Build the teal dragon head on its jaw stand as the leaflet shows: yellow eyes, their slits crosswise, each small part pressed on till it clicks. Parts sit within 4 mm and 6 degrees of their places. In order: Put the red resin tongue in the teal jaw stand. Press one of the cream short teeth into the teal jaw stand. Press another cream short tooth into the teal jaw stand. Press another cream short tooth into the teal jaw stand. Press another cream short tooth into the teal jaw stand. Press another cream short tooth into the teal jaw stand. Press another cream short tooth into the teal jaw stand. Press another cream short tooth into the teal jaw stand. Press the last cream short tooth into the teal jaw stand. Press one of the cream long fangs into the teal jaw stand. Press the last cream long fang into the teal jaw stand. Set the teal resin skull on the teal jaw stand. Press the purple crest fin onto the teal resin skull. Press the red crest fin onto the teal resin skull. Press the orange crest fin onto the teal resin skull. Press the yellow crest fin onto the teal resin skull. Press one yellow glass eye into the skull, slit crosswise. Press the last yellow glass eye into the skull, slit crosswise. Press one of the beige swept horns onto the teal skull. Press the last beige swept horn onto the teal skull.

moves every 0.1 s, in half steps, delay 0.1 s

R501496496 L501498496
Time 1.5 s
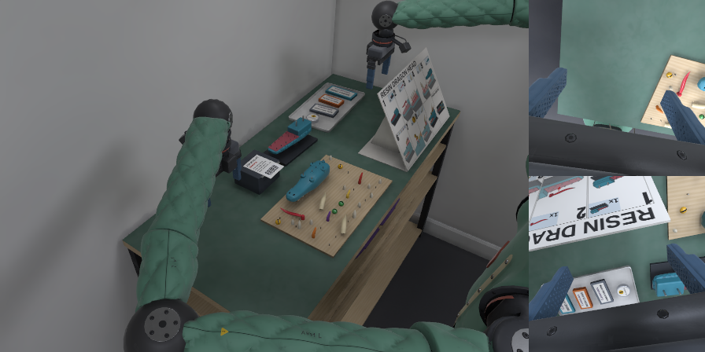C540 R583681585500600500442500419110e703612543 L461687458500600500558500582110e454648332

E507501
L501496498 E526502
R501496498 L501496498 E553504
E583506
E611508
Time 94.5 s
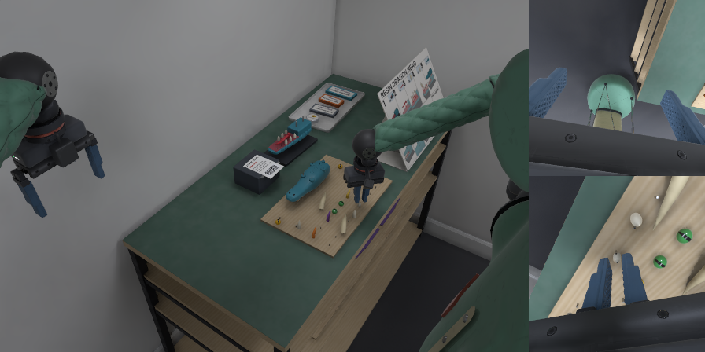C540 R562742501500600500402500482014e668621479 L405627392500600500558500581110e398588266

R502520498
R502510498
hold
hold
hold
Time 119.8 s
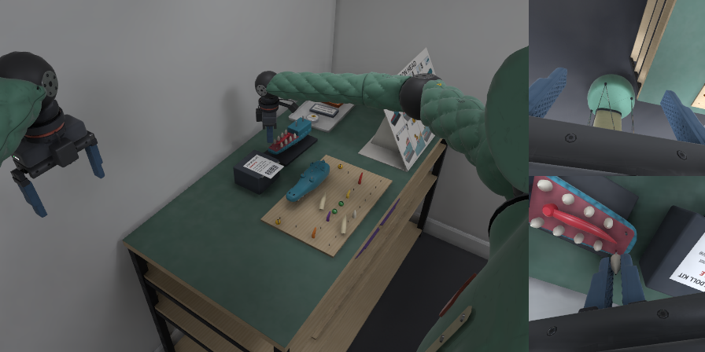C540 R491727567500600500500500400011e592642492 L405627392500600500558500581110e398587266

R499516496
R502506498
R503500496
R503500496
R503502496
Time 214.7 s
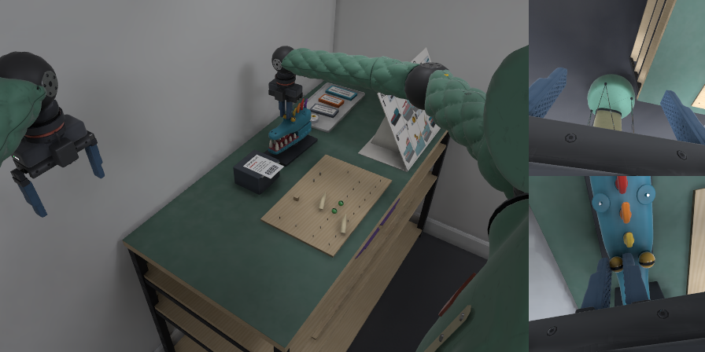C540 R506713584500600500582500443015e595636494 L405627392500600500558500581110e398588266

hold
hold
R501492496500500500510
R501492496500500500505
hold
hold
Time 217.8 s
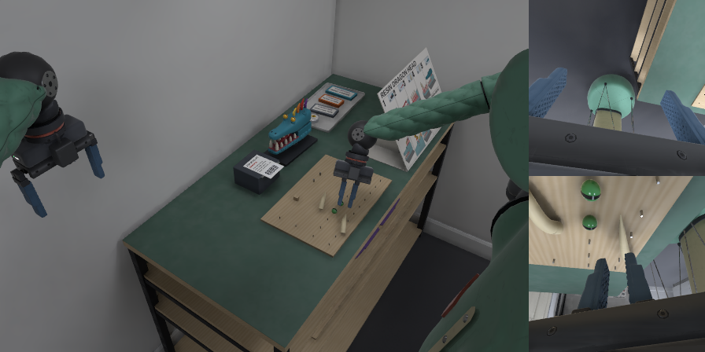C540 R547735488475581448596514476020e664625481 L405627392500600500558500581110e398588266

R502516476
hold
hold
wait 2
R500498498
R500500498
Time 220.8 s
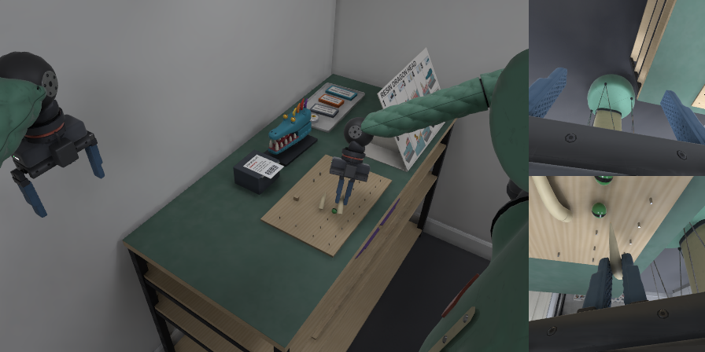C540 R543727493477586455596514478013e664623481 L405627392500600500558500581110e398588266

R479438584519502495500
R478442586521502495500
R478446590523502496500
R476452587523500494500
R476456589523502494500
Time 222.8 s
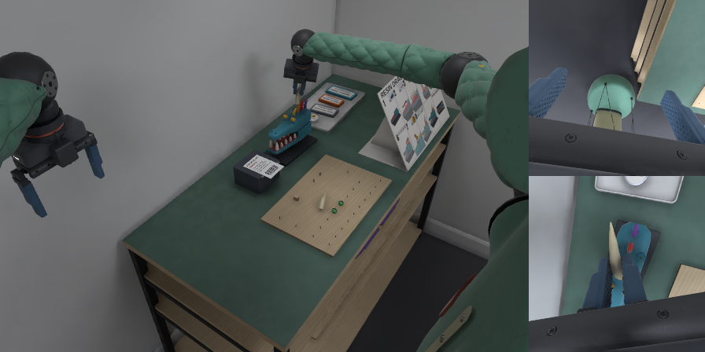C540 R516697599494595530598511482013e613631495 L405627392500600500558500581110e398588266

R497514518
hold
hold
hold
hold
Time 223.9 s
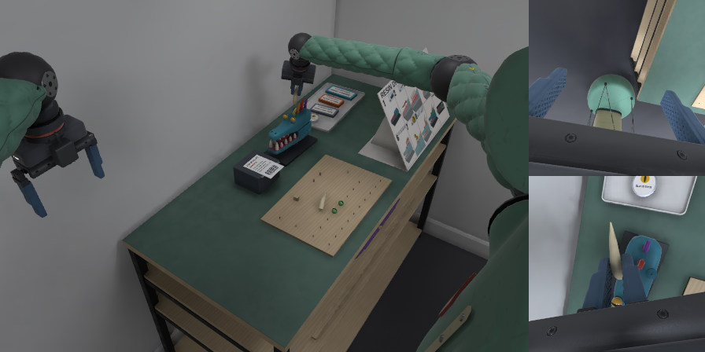C540 R516700601494594532598512483013e611632495 L405627392500600500558500581110e398588266

R501516496499500496500
R499514496
R500506498
R500500498
R501500496
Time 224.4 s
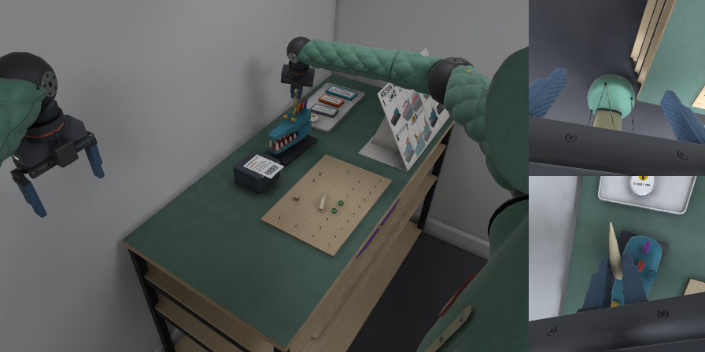C540 R516704601496595532598510482013e609634495 L405627392500600500558500581110e398588266

R501502496
R501502496
hold
hold
hold
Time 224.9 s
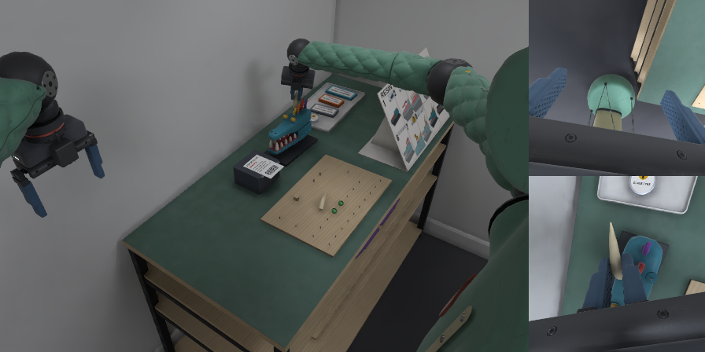C540 R516705601496595532598510482013e608634495 L405627392500600500558500581110e398588266

hold
hold
R503494496
hold
hold
R501494496
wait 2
R501502496
R501510496
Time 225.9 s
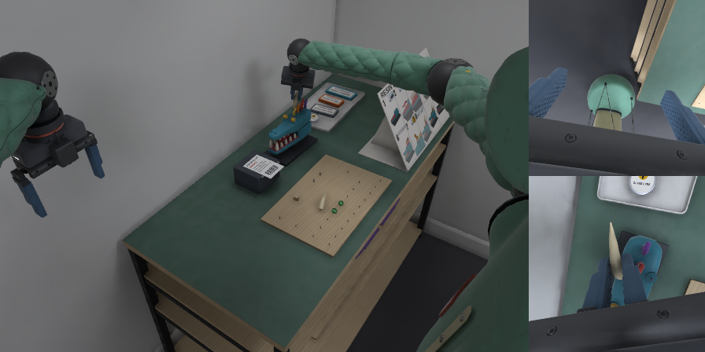C540 R516705601496595532598510482013e609634495 L405627392500600500558500581110e398588266

R501512496
R501514496
R501516496
hold
R500508498
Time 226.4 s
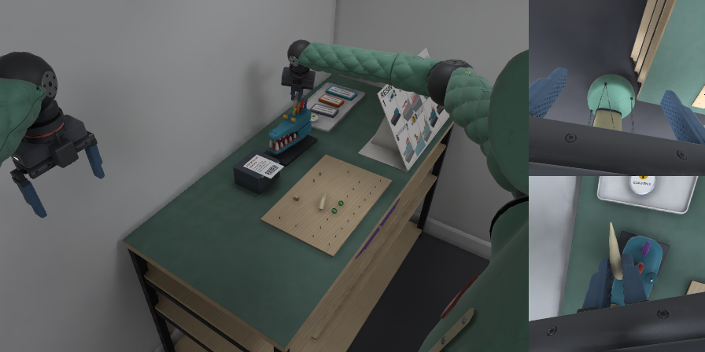C540 R516706601495595532598511482013e608635494 L405627392500600500558500581110e398588266

R501500496
R501494496
R501488496
hold
hold
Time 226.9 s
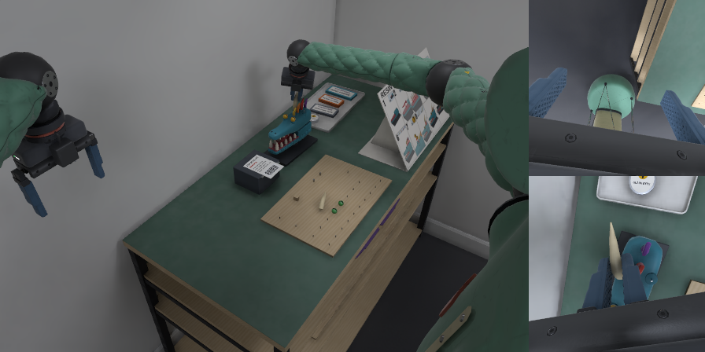C540 R516706601496595532598510482013e608634495 L405627393500600500558500581110e398588266

R501490494
hold
hold
R500498498e464502500
R501502496
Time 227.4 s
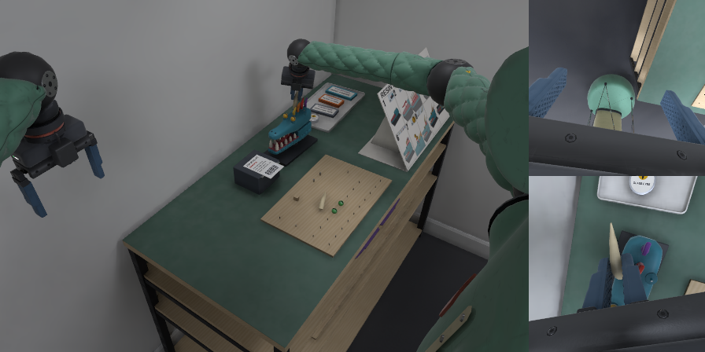C540 R516705601496595532598510483013e609634495 L405627392500600500558500581110e398588266

hold
R501496496
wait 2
R501496496500500500510
R501496496500500500505
hold
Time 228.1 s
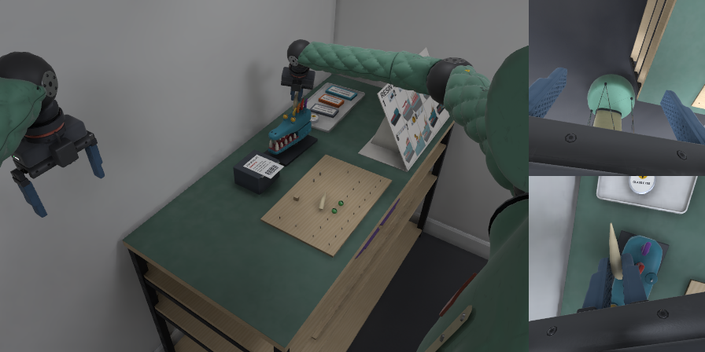C540 R516706601496595532598510482017e608633495 L405627392500600500558500581110e398588266

hold
R504482488
R506458475
R514452450493500503500
R523468419487500506500
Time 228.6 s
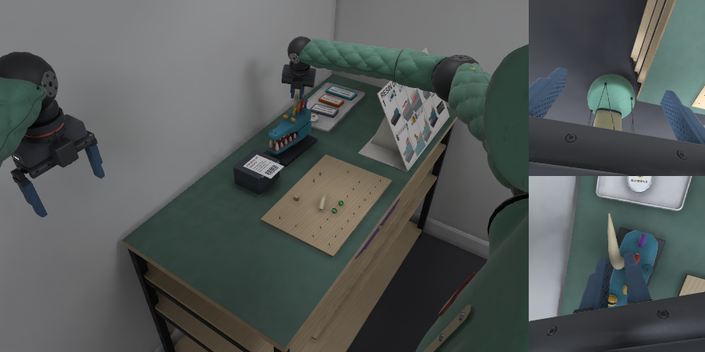C540 R517700596495595530598510482018e615631495 L405627392500600500558500581110e398587266

R532488398483500507500
R533506392478500509500
R533518394474502508500
R531526392474502510500
R529530395474500512500e549498487
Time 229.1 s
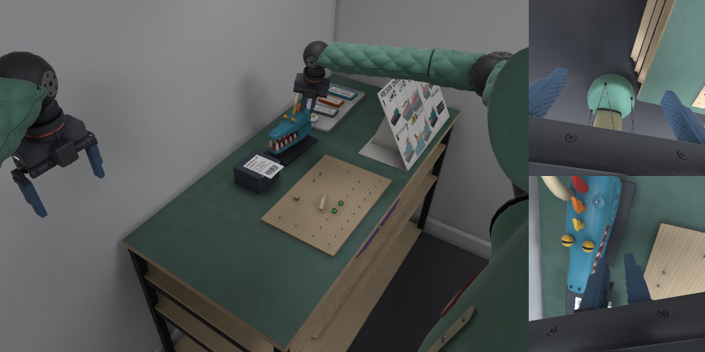C540 R524701570489598514597514479018e634629492 L405627392500600500558500581110e398588266

R531532395472500512500e542496488
R529534395472500512500
R527540395472502514500
R524544397472502514500
R524548398474500512500
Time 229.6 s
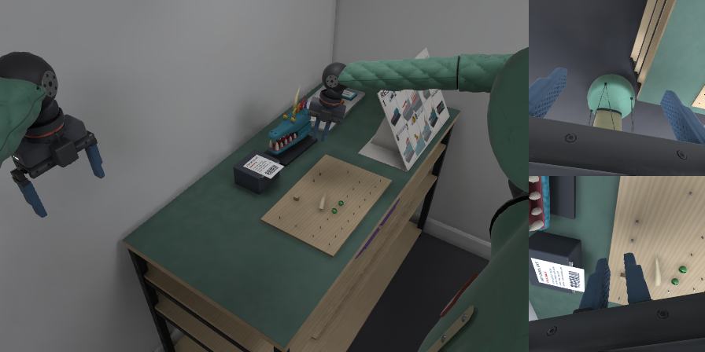C540 R532712542477597490595520474018e651627487 L405627392500600500558500581110e398588266

R521552402476500512500
R515556407476500512500
R512560413478500513500
R507566414480502511500
R503560432484502510500
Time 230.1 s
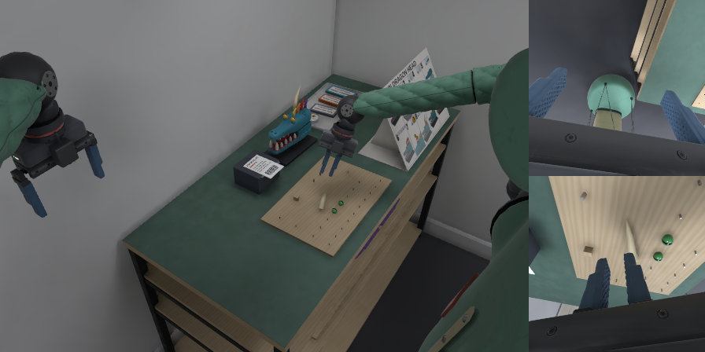C540 R536730515465588469592525469018e660627483 L405627392500600500558500581110e398588266

R496550449489500506500
R495532469
R498512488498500502500
R501500496
hold
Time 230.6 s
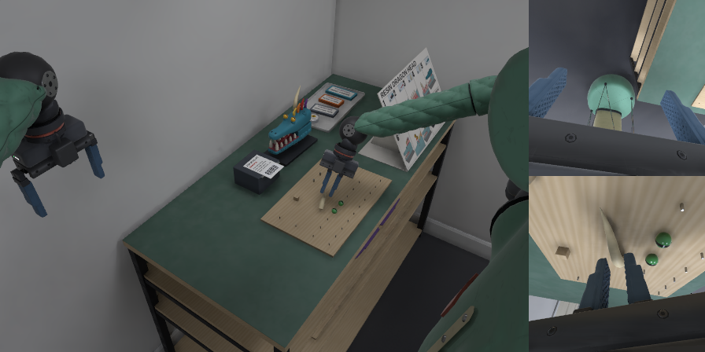C540 R535738508462585464591526467018e659631483 L405627392500600500558500581110e398588266

hold
R495506493502500500506
R489518490e474518508
R490522488502500500500
R489514490
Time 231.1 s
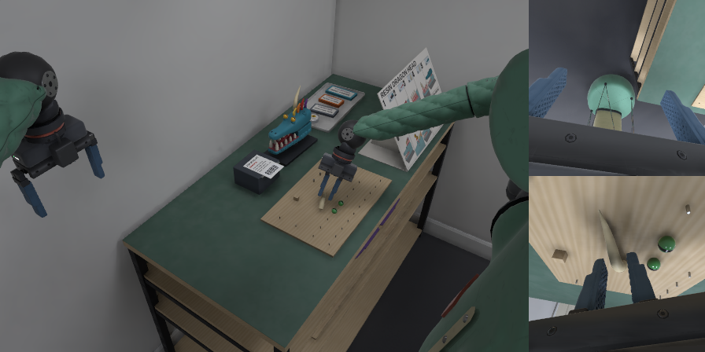C540 R533742506462586465591527467024e657632483 L405627392500600500558500581110e398588266

hold
R501498496
hold
R500496498
hold
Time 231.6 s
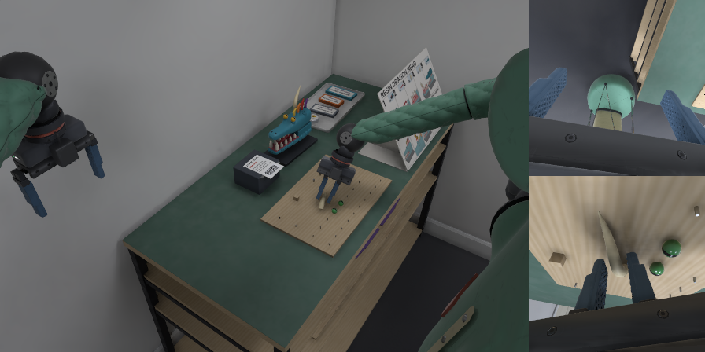C540 R533743506462586465591527467024e656633483 L405627392500600500558500581110e398588266

hold
R500498498
R500498500
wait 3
R500496498500500500476
hold
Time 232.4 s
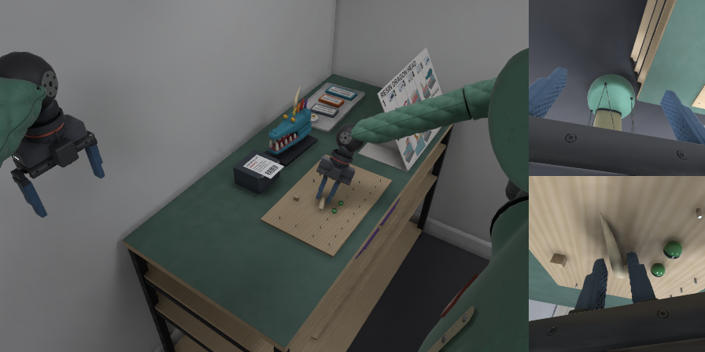C540 R532743506462586465591527467024e656633484 L405627392500600500558500581110e398588266

hold
hold
hold
hold
R500484500502502500500
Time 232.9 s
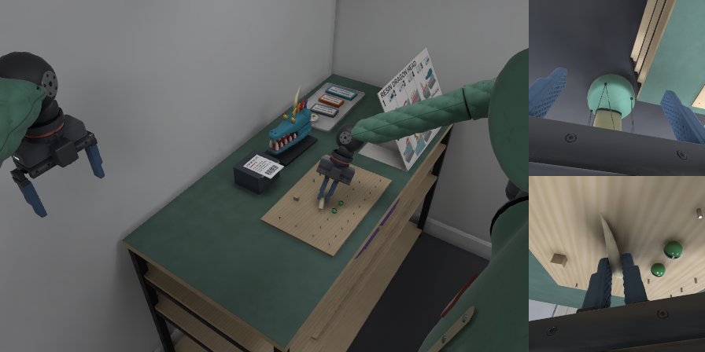C540 R532743506462586465591527467014e656633484 L405627392500600500558500581110e398588266

R499462504504504499500
R500440516509506497500
R496426536513510494500
R493420556518516491500
R492424566520520487500
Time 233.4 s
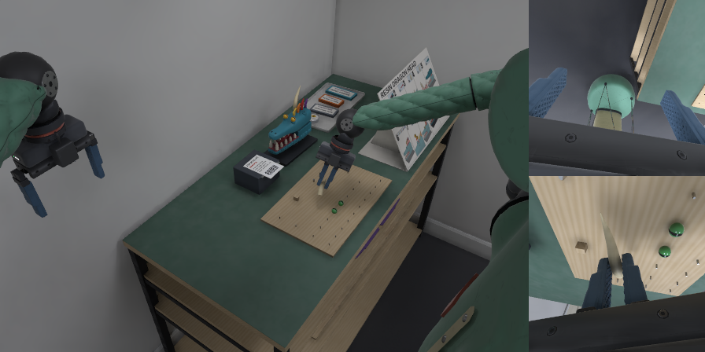C540 R532728514464590477589526462014e660627483 L405627392500600500558500581110e398588266

R491432571523520485500
R492440576523520485500
R494448576523520485500
R494452576523520485500
R492454578523522483500
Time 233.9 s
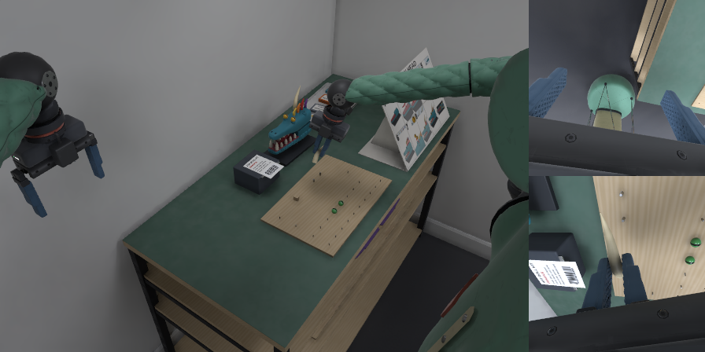C540 R530714534473596499584523451014e657625484 L405627392500600500558500581110e398588266

R494460576523522483500e446512520
R494462578523520483500
R494464578521520481500
R493466582519520481500
R493468586519520481500
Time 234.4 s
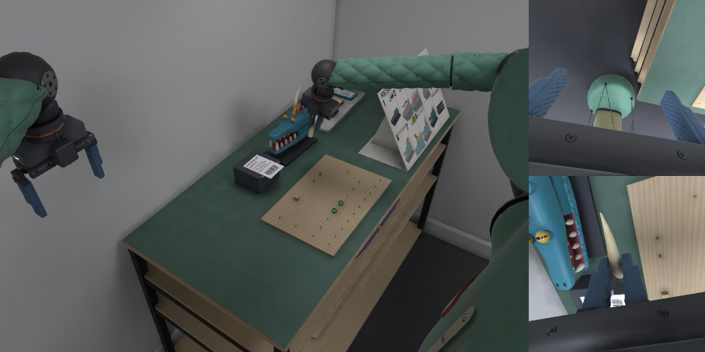C540 R528703558493597524576520438014e644627489 L405627392500600500558500581110e398588266

R494472588521522479500
R494474590520520479500
R492478592517518480500
R492486592517518480500e388516517
R494498576515514484500e395514514
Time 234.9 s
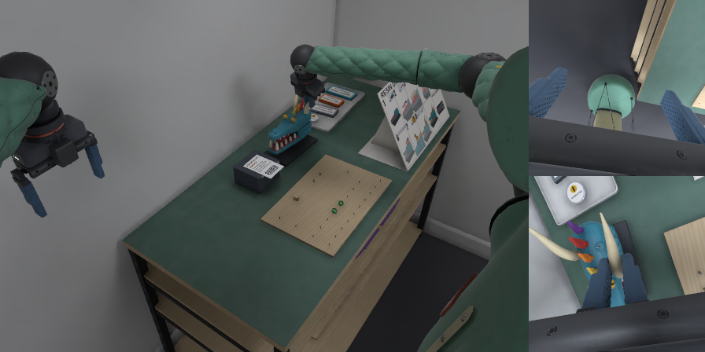C540 R526698582515592537568518429014e627630493 L405627392500600500558500581110e398588266

R496508554510508489500
R500512528505504495500
R501504508
hold
hold
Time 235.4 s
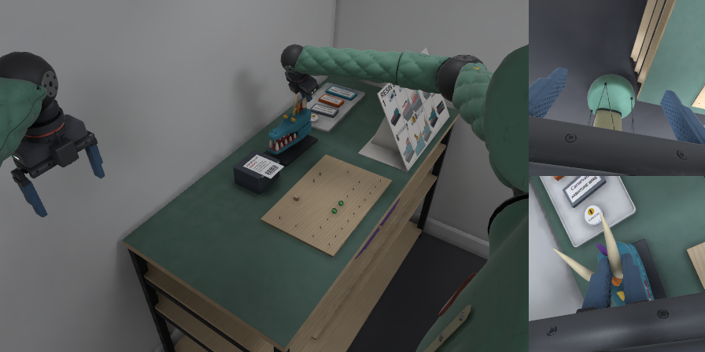C540 R525700593523588541564517426014e615632495 L405627392500600500558500581110e398587266

hold
hold
R498510498505492505500
R498520498509486509500
R503516496507490507500
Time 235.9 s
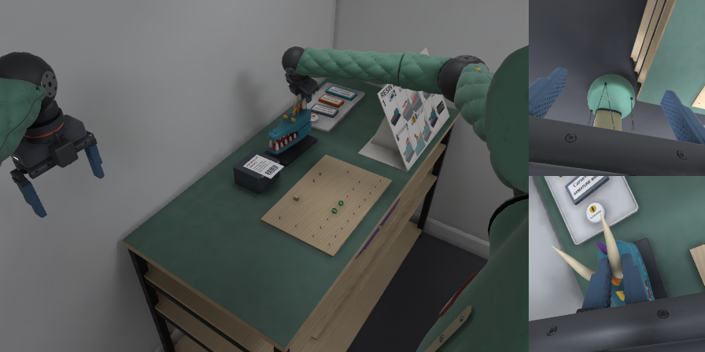C540 R525703593518588545568522430014e618633494 L405627392500600500558500581110e398588266

R503506496
R501500496
R498502498
R500506498
R500508498
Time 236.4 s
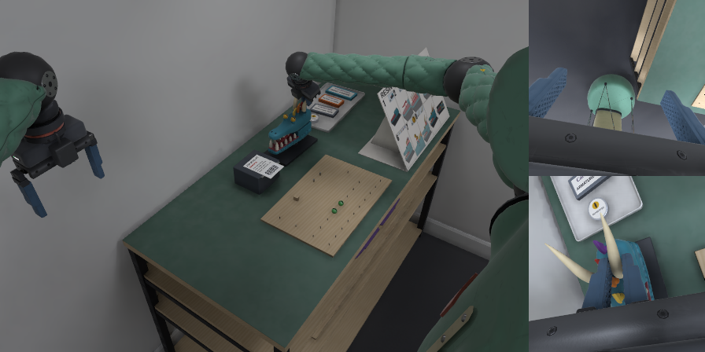C540 R525704593516587546568524431014e619633494 L405627392500600500558500581110e398588266

hold
hold
R500500498
R500492498
R500486498
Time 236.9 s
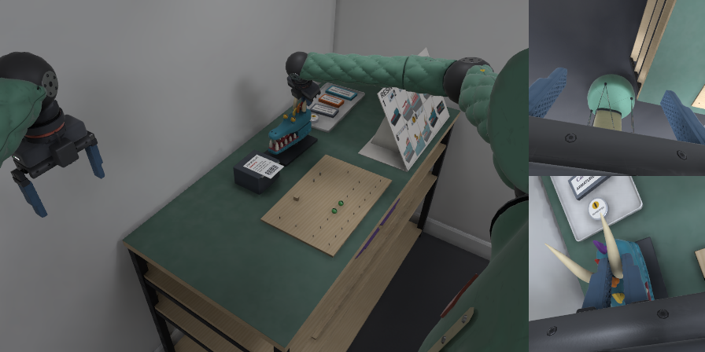C540 R525704593517587546568523431014e618633494 L405627392500600500558500581110e398588266

R501482496
hold
hold
hold
hold
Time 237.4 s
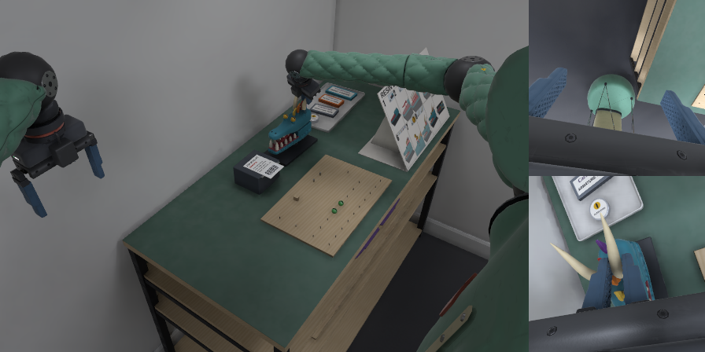C540 R525702593516587546568524431014e619633494 L405627392500600500558500581110e398588266

R502500498500498500500
R502504498
R502502498
R501502496
R501502496
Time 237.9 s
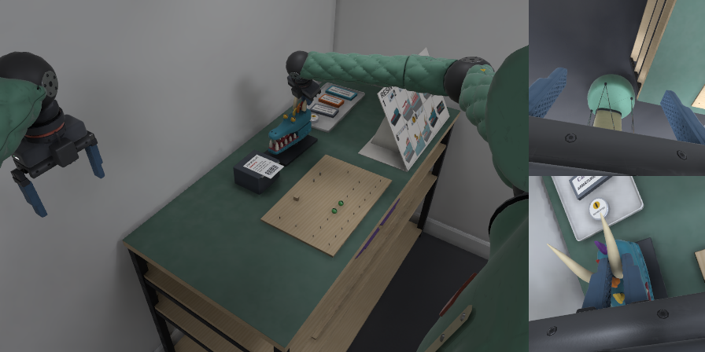C540 R525704593516587546569523432014e619633494 L405627392500600500558500581110e398588266

R501502496
R501504496
R500504498
R500502498
hold
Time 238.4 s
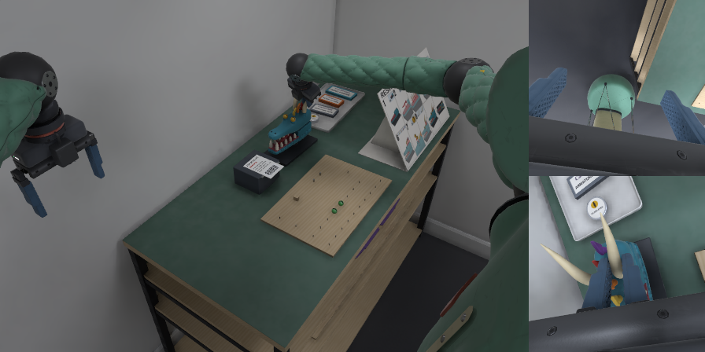C540 R525706593516587546569523431014e619634494 L405627392500600500558500581110e398588266

hold
R500504498
R500512498
R500516500
R500520500
R500520500
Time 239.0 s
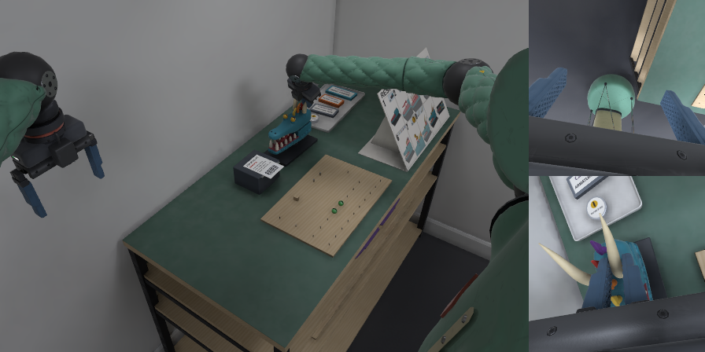C540 R525706593516587546569524431014e618634494 L405627392500600500558500581110e398588266

hold
R500512500
R500506500
R500500498
R502494498502500502500
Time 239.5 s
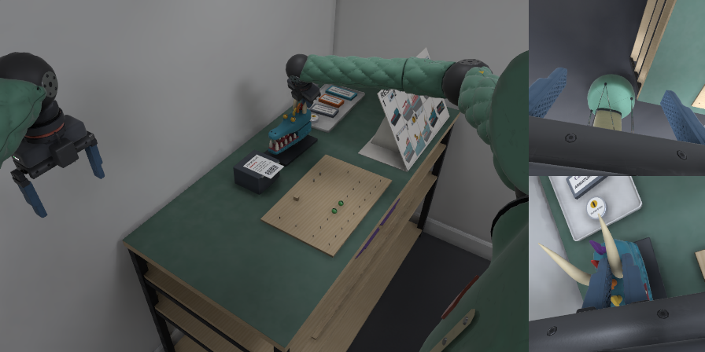C540 R525706593517587546569523431014e618635494 L405627392500600500558500581110e398588267

hold
hold
hold
hold
hold
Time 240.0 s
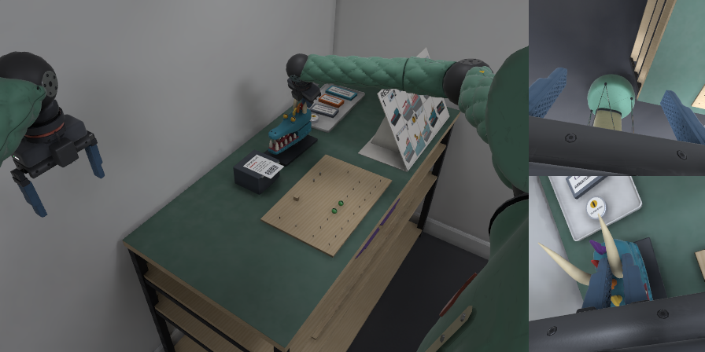C540 R525706593516587546569523431014e619634494 L405627392500600500558500581110e398588266

R498492498
R498490498
hold
hold
hold
R502496498
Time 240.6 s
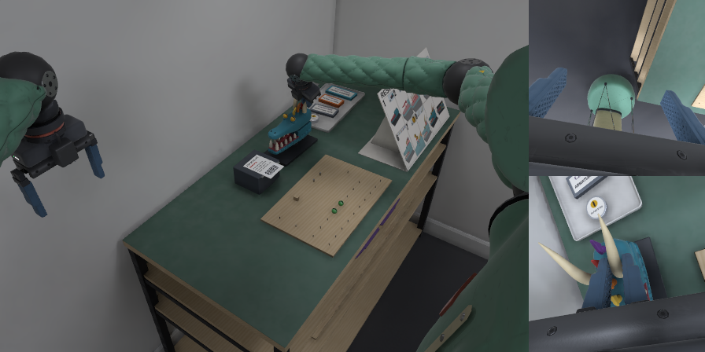C540 R525706593516587546569523431014e619634494 L405627392500600500558500581110e398588266

R502502498
hold
hold
R500498498502500500510
R500498498502500500505
hold
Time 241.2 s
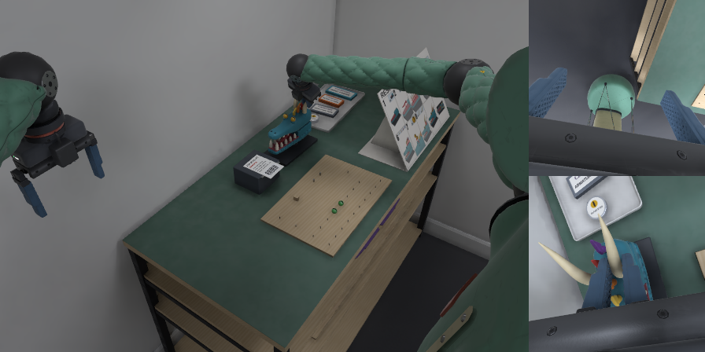C540 R525706593516587546569524431023e619634494 L405627392500600500558500581110e398588266

R501496496500500500500
R501496496
hold
R499492494
R496474485
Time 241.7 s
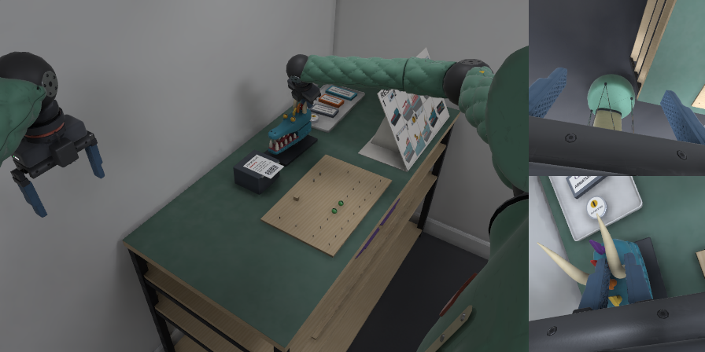C540 R525706593516587546569524431019e619634494 L405627392500600500558500581110e398588266

R496456477
R497466483
Re477498503
R499498496
hold
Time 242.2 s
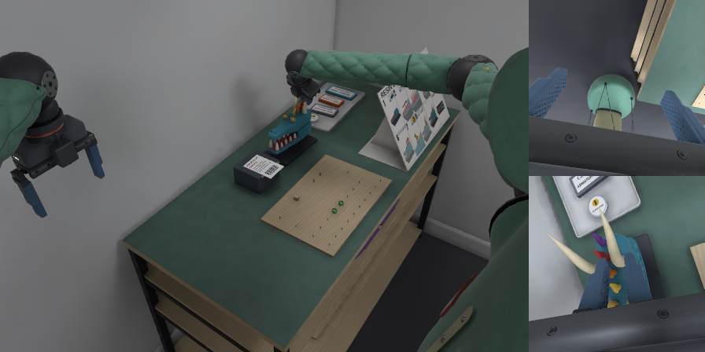C540 R524701590516587546569524432019e621631494 L405627392500600500558500581110e398588266

R501492496500500500540
R500466490500500500540
R497436481500500500540
R494418475500500500528
R494414475
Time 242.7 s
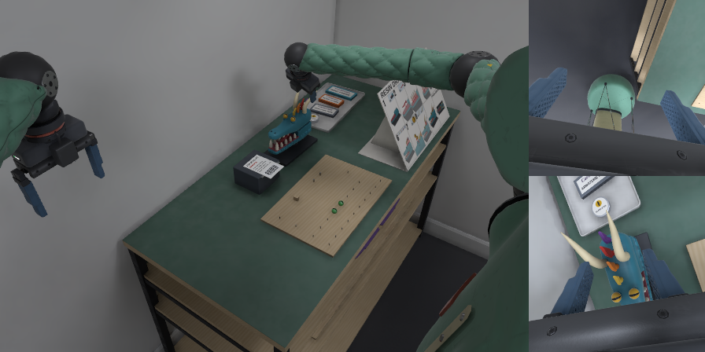C540 R524693588516587546569524432067e622629494 L405627392500600500558500581110e398588266

R495428479
R496448485
R497470491
hold
hold
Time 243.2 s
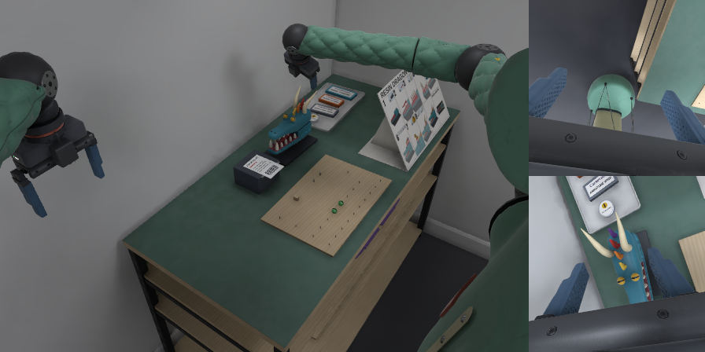C540 R522679584516587546569524431070e624625494 L405627392500600500558500581110e398588266

hold
hold
hold
hold
R503494496
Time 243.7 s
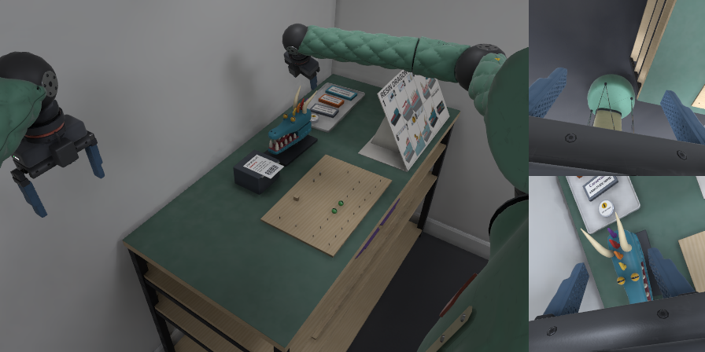C540 R522679584516587546569524431070e624625494 L405627392500600500558500581110e398588266

hold
R501496496
